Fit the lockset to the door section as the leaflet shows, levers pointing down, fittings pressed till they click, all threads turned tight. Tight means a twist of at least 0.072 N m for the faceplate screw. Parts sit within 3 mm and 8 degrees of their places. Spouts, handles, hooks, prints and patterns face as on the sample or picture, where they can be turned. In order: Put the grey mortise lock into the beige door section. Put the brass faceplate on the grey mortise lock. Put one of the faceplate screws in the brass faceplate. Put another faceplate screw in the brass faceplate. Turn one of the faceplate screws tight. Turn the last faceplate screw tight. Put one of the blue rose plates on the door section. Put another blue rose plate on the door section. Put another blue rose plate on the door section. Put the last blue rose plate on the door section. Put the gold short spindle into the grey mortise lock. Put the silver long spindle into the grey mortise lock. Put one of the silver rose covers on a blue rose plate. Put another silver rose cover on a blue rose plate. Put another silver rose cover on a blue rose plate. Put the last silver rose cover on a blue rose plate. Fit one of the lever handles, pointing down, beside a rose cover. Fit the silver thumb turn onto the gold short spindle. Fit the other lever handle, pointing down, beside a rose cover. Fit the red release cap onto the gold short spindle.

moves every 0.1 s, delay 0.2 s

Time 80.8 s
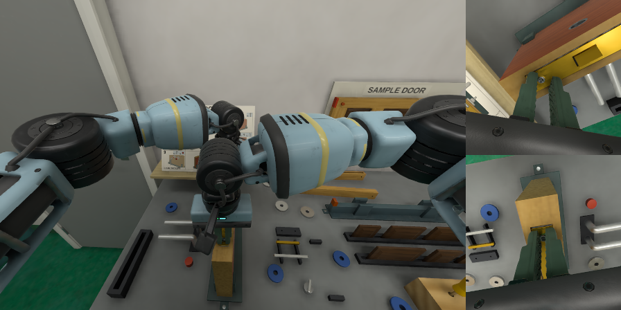C535 R495595303501600500402501520008e570527301 L496596353499600501443500418015e434536307 E502535

R501501501500560500500 L503504499500440499500
R501501500500561500500e497487496 L503504499500440499500
R501501500500561500500 L504504500500440499500
R501501500499561500500 L504504500500439499500
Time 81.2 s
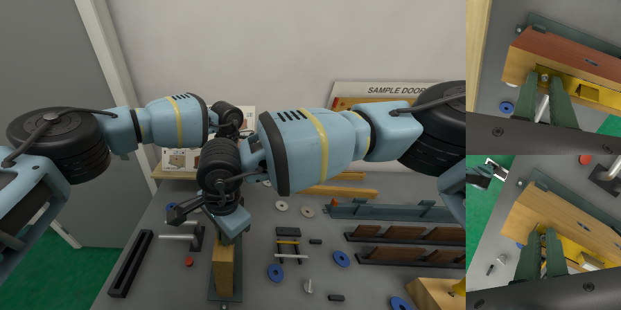C535 R495595303501600500444500583008e570524300 L496596353499600501517501401015e435534307 E502535

R501502500499560500500e496486495 L504503500500439499500
R501502500500560500500 L502503500499440499500
R502502500499561499500 L502503500499440499500
R502502500499562499500e493484493 L501503499499439500500e504492498
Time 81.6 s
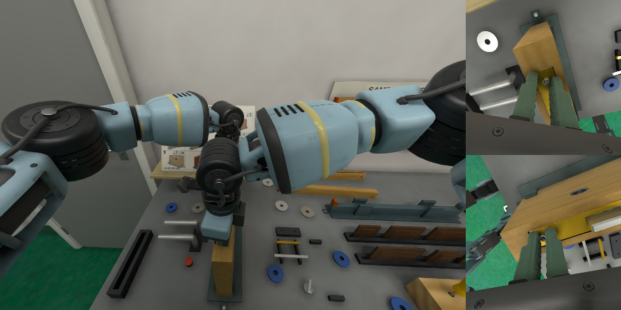C535 R495595302500600500529500596008e568518297 L496596353499600501588501452016e435532306 E502535

R501502501500562500500 L501503498499439500500
R502502500500561499500 L501503498499440499500
R502502500499561499500e488482490 L501503498500471499500
R501502500499561499500 L502504499500519500484
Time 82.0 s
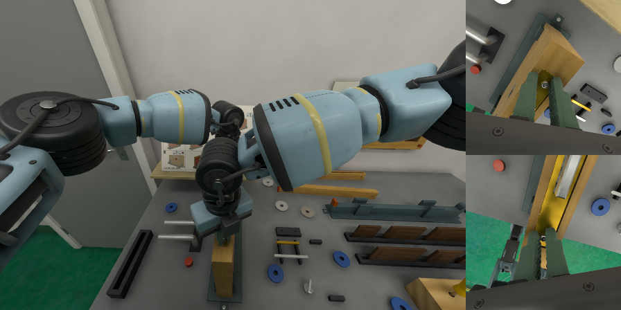C535 R495595303500600500593500536008e565511294 L496596353499600501592501538016e437529305 E502535

R502503500500561499500 L502504499500550500500
R502503500500561499500 L499504499500559501500
R502503500499545499500 L498504498500561500500
R501503499499521499500 L498504499499562501500
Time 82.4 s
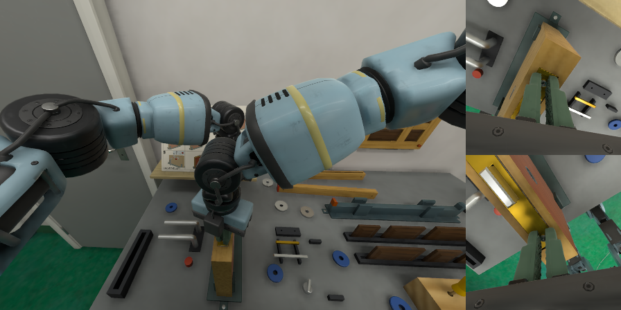C535 R495595303499600500580501440007e559501288 L497596353499600501600501499008e436530306 E502535

R501503499500506499500 L498504499500563501500
L498504500500563500500e497505501
L498504500500562500500
L499505500500562500500
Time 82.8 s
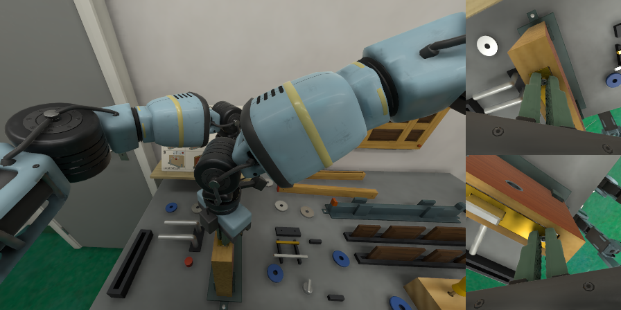C535 R495595303500600500567500426007e558499287 L497596353499600501561501421008e435533306 E502535

L500505500500562500500
L500505500500562500500
L500505499500547500500
L499505499499524501500
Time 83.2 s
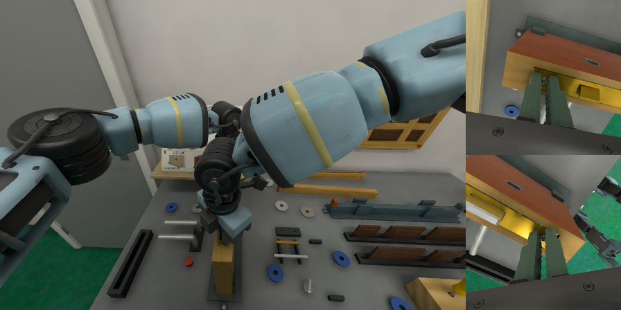C535 R495595303500600500567500426007e558499287 L496596353499600501488501401008e434535307 E502535

hold
hold
R500503499500495500510 L498505499500497500510
R500503499500474500508 L498505499499476500508
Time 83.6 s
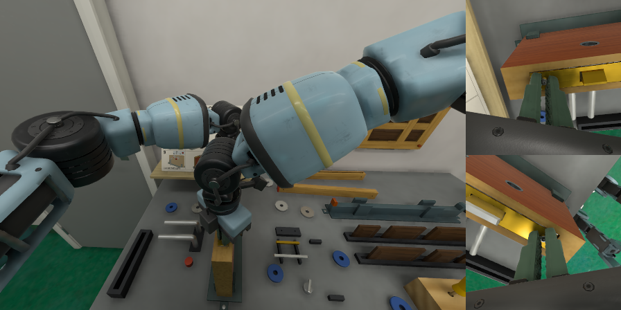C535 R495595303500600500567500426007e558499287 L497596353499600501459501409007e434536307 E502535

R500504499500452500500 L498505499499453500500e501496500
R500503501500442500500 L500504500499443500500
R501503502500439501500 L502504499499440500500
R501502502500438501500e511519511 L503504500500440499500
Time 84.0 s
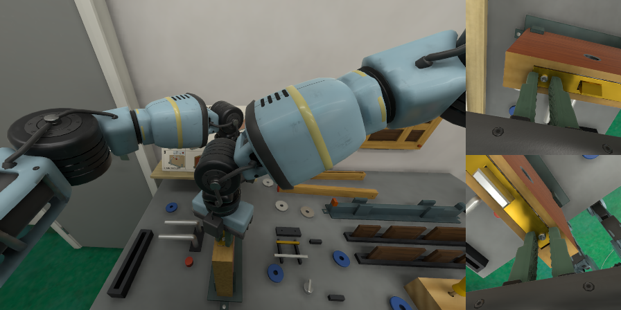C535 R495595302501600500597499475015e562505291 L496596353499600501515501401015e435534307 E502535

R500502501501438501500 L503504500500439499500
R499502502501439501500 L501504501500439499500
R499502502500440501500 L501504500499440499500
R499502501500439501500e506516507 L501504499499440499500
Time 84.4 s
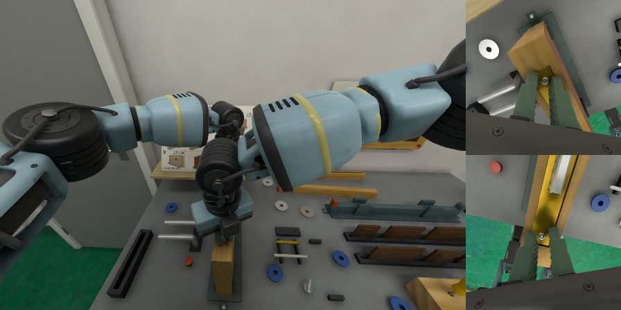C535 R495595302500600500586500551015e565510294 L496596353499600501580502440015e435532306 E502535

R499502501500448501500 L500504499499448500500
R499503500500490501500 L500504498499489500500e502498499
R499503501500534500485 L500504498499534500485e500503501
R500503500500555500500 L500504499499556500500e497507501
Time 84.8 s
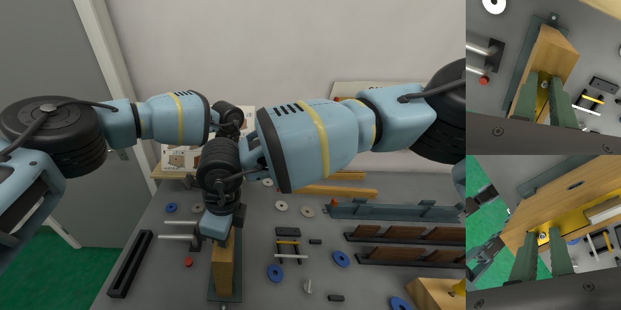C535 R495595302501600499527500596015e568517297 L496596353498600502599501512015e436530306 E502535

R500503500500561500500 L498504500500561500500
R501503501499562500500 L498504501500561500500
R501503501499562500500e490481490 L499505502500562500500
R502503500499563499500 L499505502500562500500
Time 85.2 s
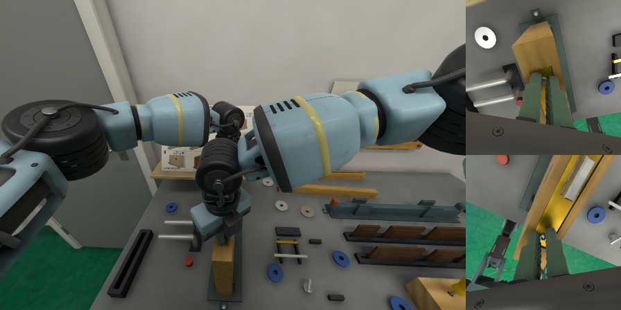C535 R495595303500600500587500550008e566512295 L497596353499600501579501439008e435532306 E502535

R502504500499563499500 L500505501500562500500
R502504500499562499500 L500505500500563500500
R501504499499558500500 L500505500500559500500
R501504499499538500500 L500505499500538500500
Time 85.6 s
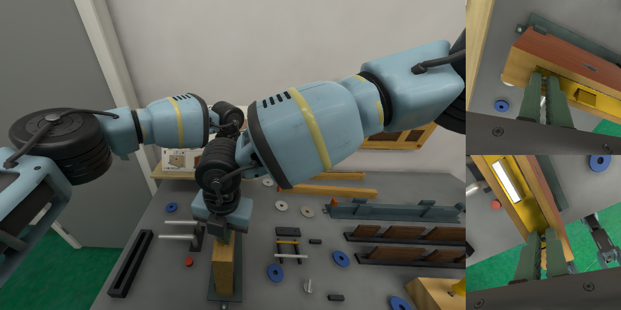C535 R495595303500600500588500453008e560503290 L496596353499600501490501400008e434535307 E502535

R500504499500515499500
L499505499499505500500
hold
hold
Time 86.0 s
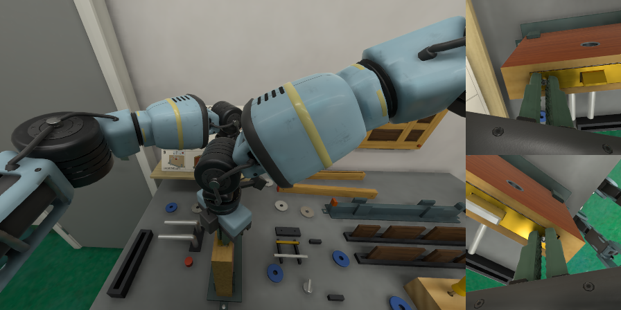C535 R495595303500600500569500427007e558500288 L497596353499600502459501409007e434536307 E502535

L498505499499521501500e499499499
L498505499500542501500
L498506499500551501500
L498506499499548501500
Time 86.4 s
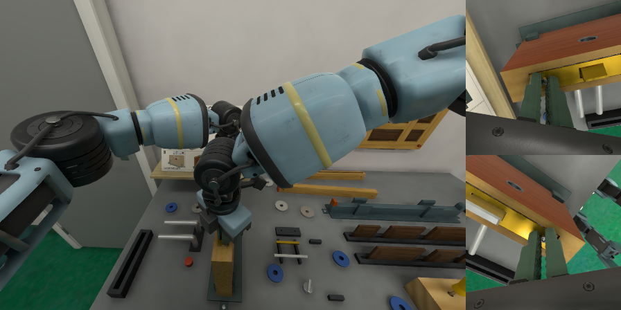C535 R495595303500600500568500427007e558500287 L497596353499600501442501419007e434536307 E502535

L498506499499530501500
L497506499499512501500
hold
hold
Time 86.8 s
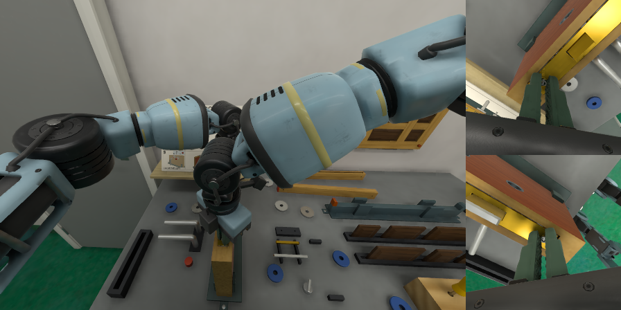C535 R495595303500600500568500427007e558500288 L497596353500600502409500459007e434537307 E502535

R500504499499501500519 L497506499499501501519
hold
hold
hold
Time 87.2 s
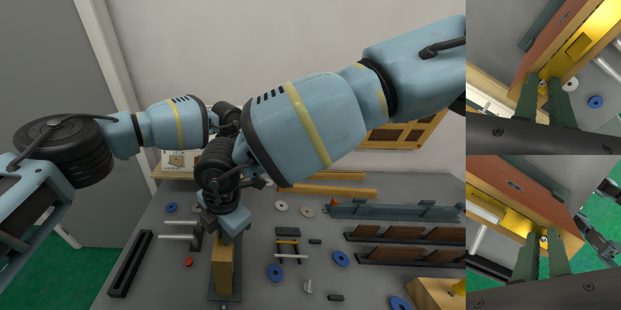C535 R495595303500600500568500427018e558500288 L497596353500600501408500461021e434537307 E502535

R501502498500501500540 L496504500500500500540
R502495498500500500540 L495496500500500500540
R506487497500497500534 L492488501500501501535
R518484496501489502500 L485480504501504499500
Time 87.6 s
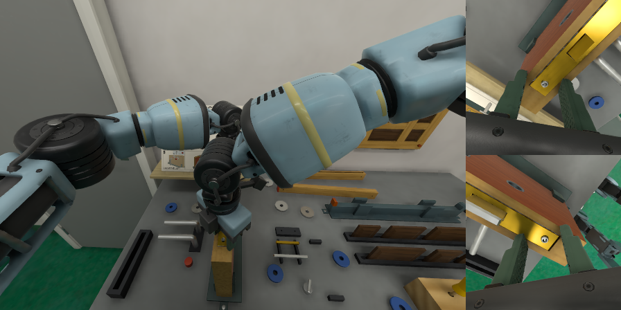C535 R495595303500600500568500427047e558500287 L497596353499600501408500460047e434537307 E502535

R536492495501481504500 L475480507502506499500
R550504497501474504500 L463491510503509500500
R557514500502469504500 L455502512503511500500
R557522504503467503500e561520494 L452515512502511500500
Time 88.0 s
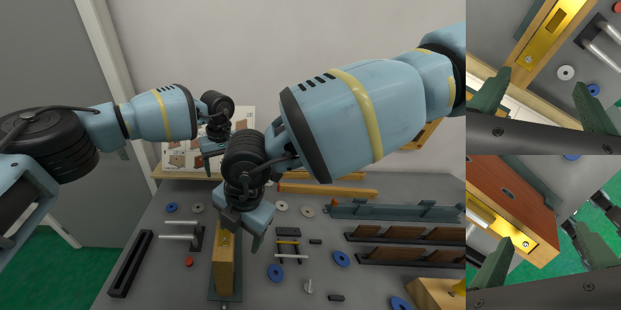C535 R506590301496600501582504443074e570498286 L489589355500600503406501466074e429534306 E502535

R556527507504467502500e555524492 L454524510502511500500
R554530509503468500500e555536494 L458532508502510500500
R553531511503469499500e558551491 L461535507501509500500e474515493
R553535512503470499500e556558487 L464541506500508501500
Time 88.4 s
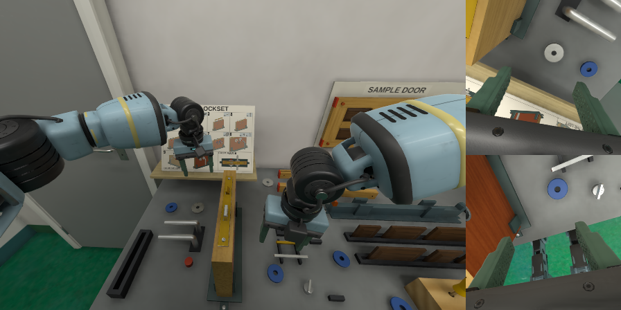C535 R534601303491600503599509494074e603510282 L467597360501600507401502484074e410538302 E502535

R552533514504471499500e546551480 L467537507500507501500
R552539512502471497500e537545480 L466546505498506501500
R550536513502471497500e529537479 L467543507499505501500
R551537512501472497500e522531480 L468543507499504501500
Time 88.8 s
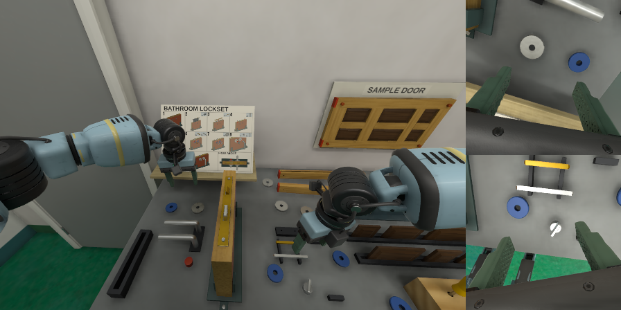C535 R554615308491600502594507532074e620528277 L453613362501600506400501495074e403544301 E502535

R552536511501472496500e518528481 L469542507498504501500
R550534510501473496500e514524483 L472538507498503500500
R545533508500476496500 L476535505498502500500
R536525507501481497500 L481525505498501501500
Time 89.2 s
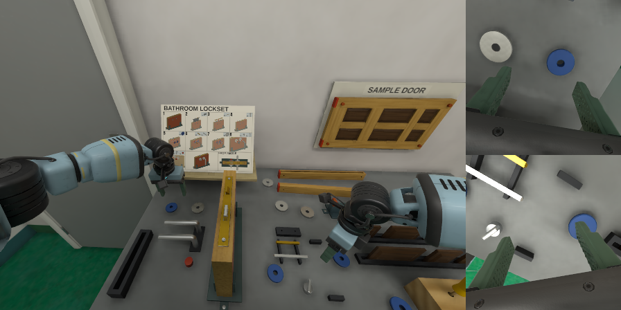C535 R576630313496600501573503568074e630542268 L440631365500600503400500501074e400554300 E502535

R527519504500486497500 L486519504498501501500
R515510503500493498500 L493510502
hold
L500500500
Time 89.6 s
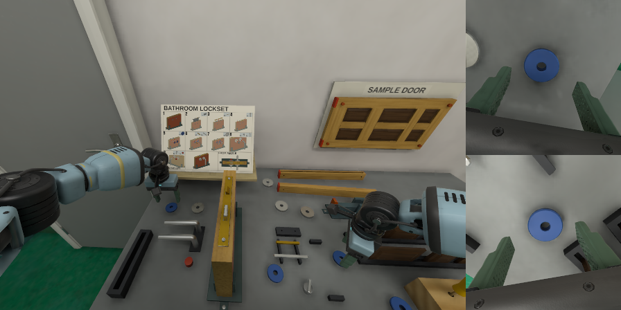C535 R591640316500600500553500585074e633549264 L432641367500600500400500503074e403561300 E502535

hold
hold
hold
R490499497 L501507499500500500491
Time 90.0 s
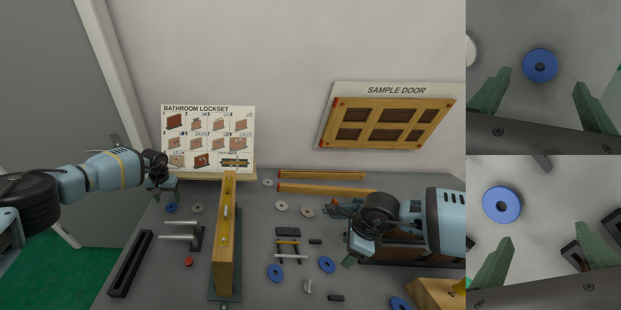C535 R591640316500600500553500585074e633549264 L432641367500600500400500503074e403561300 E502535

R480498493 L502513499
R473498491 L503517498
R472498491500499500500 L503516499
R477499492 L502514499
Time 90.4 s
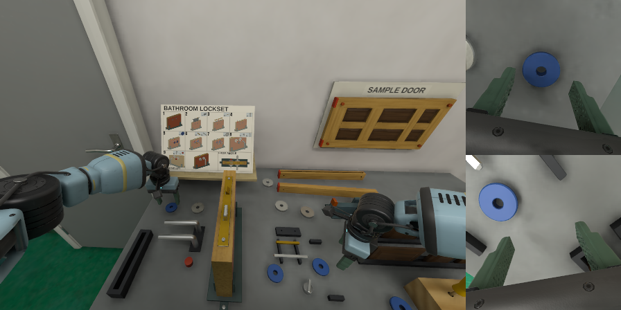C535 R584640313500600500553500585074e632549266 L433645367500600500400500503065e404564300 E502535

R485499494 L501511500
R493500497 L500507500
L500504500
hold
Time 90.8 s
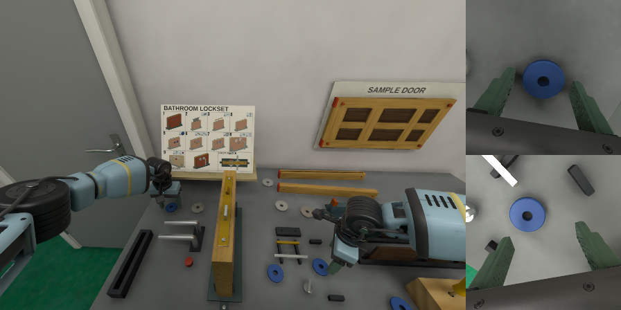C535 R577639311500600500553499585074e630549269 L434650367500600500400500503065e406566300 E502535

R500500500
L500500500500500500460
L499500500500500500460
L499500500500500500460
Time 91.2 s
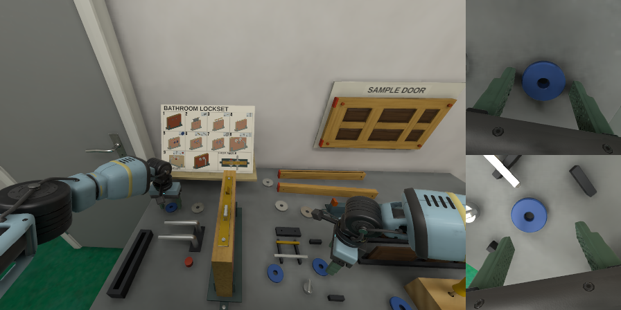C535 R576639311500600500553500585074e630549269 L434651367500600500400500503064e406567300 E502535

L500500500500500500490
L500500500500500500490
L500500500500500500490
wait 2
L500499500
L500493500
L501486500
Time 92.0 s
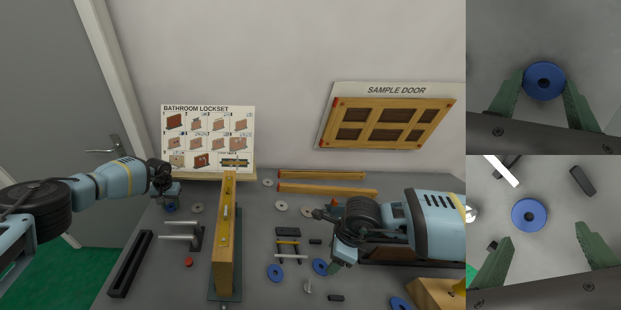C535 R576639311500600500553500585074e630549269 L434651367500600500400500503048e406567300 E502535

L500489500
L500497499
hold
hold
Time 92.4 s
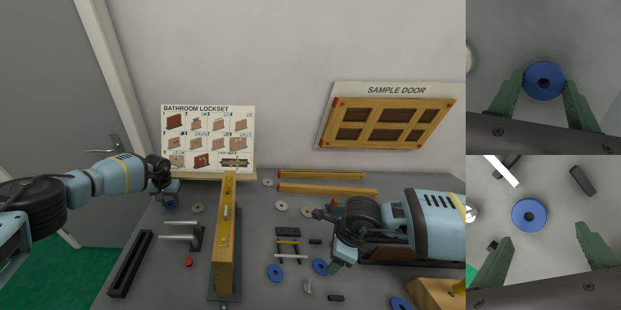C535 R576639311500600500553500585074e630549269 L434647367500600500400500503048e404564300 E502535

R493500498e497497504
R487500497e494497508
R486500497e494500508
R490501497e497500505
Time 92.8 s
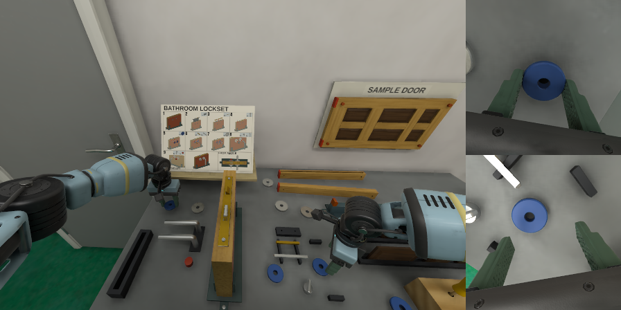C535 R575639311500600500553500585074e628548271 L434647367500600500400500503048e404564300 E502535

R495500498500501501500
hold
hold
hold
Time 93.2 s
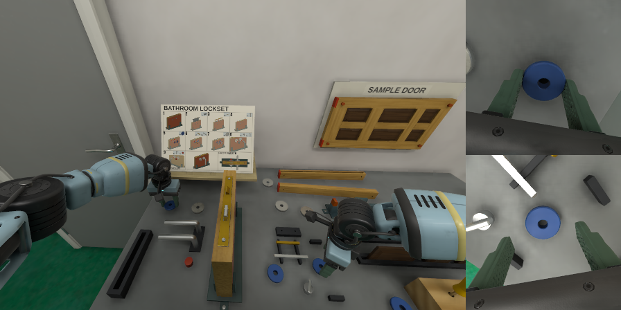C535 R571639309500600500553500585074e628548272 L434647366500600500400500503048e404564300 E502535

R500507500500499500491 L506494495499498497500
R500514500 L512488490497496493500
R499517500 L517483487494493489500
R500517500 L521481485491491486500
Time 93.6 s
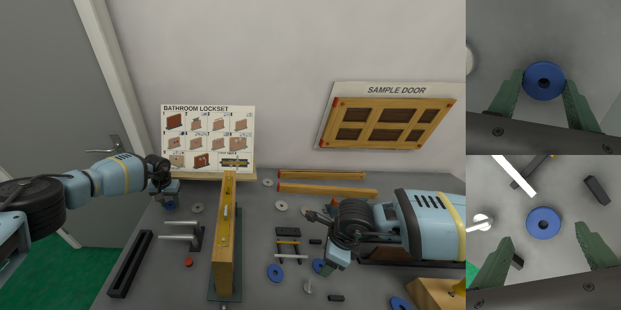C535 R571641309500600500553500585065e627550273 L435645365503600499400503501048e402563299 E502535

R500515500 L521481486490489485500
R500511500 L521482488489489484500
R500507500 L519484490488489484500
R500504500500500499460 L517485492487488485500
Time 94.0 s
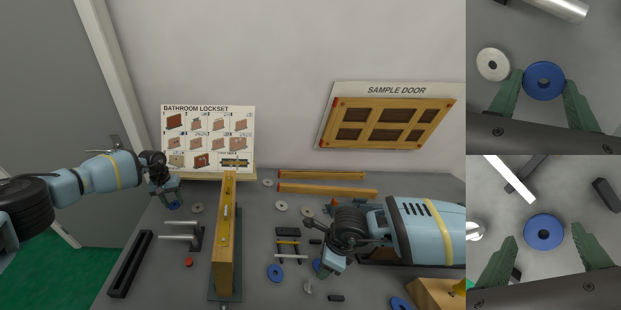C535 R571647310500600500553500585065e626553274 L443638360520597490403519488048e399563298 E502535

R500502500500500499460 L516487493487488486500
R500500500500500500460 L516487493487488486500
R500500500500500500460 L515489493487488487500
R500500500500500500490 L514490494487488487500
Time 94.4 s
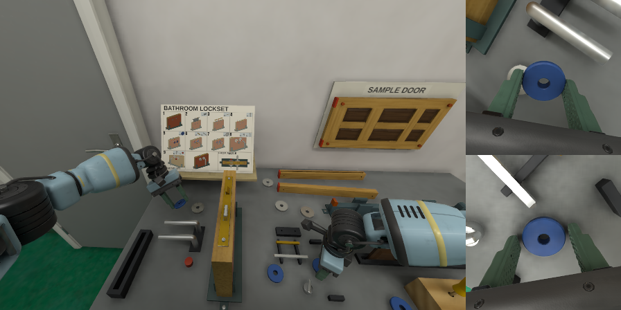C535 R571650310501600500553500585051e625554275 L450631356544587478413536466048e399565297 E502535

R500500500500500500490 L515490494487488487500
R500498500500500501490 L515491494486488488500
R499487500500500503500 L515491494486488488500
R496475502500499506500 L516491493487488487500
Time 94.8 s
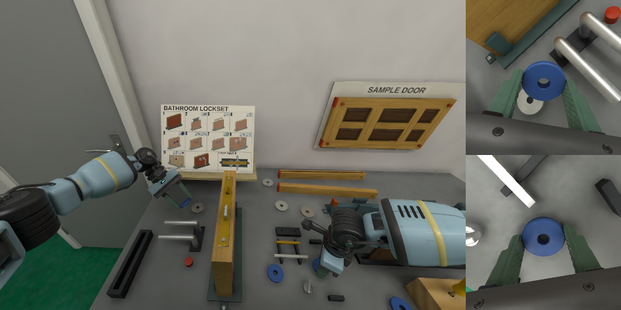C535 R571649310500600500553500585048e626554274 L458626353566569472431542441048e399570296 E502535

R484467508500495514500e509487488 L516492492487488487500e492509492
R471464513500491522500 L516493492486488487500
R460467520501488527500 L516493492486488487500
R452474523501485528500 L517494490486488487500
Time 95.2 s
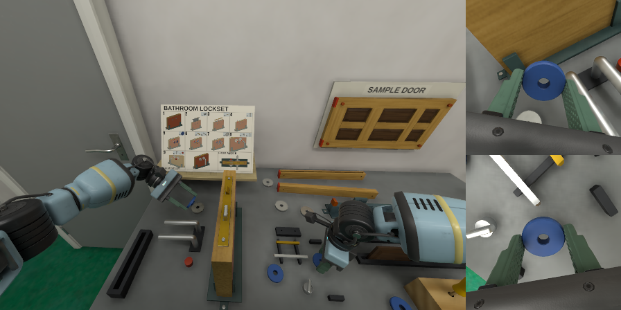C535 R566638312485599500548507588048e629549270 L465623350583549473451538421048e396575293 E502535

R447478524503484528500 L518494489487488487500
R445480524505485527500 L518494489487489487500
R445483523506487528500 L518494488487489487500
R447486522507489529500e480533515 L518494487488490487500
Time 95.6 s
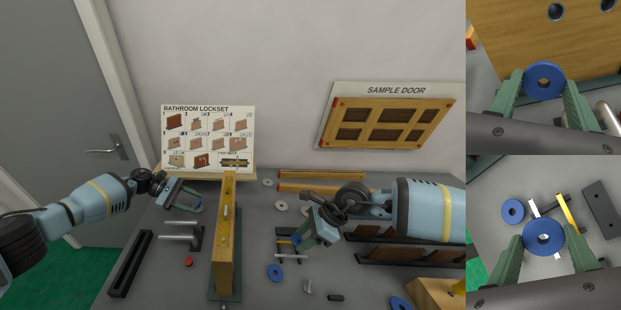C535 R545627322447585495521519596048e625556275 L473620345594528481473528408048e391582286 E502535

R450488520508491530500e479538511 L516496488490491488500
R454489518509494530500e478544507 L514497489492493490500
R460491515509497530500 L511498491494495492500
R466492512510500530500 L508498493495496494500
